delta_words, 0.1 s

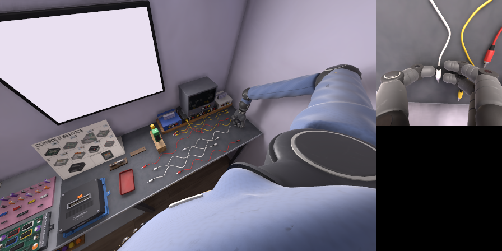R 454 922 735, 9 99 4, -46 1 89, 16, tips 0 -20 159, 15 19 160, -15 19 160. Base. Head -29 52. Camera 926, 0 79 62, 100 0 0

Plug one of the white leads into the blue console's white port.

R right 1 near 1t500500500i500499501m500500501 B500500500
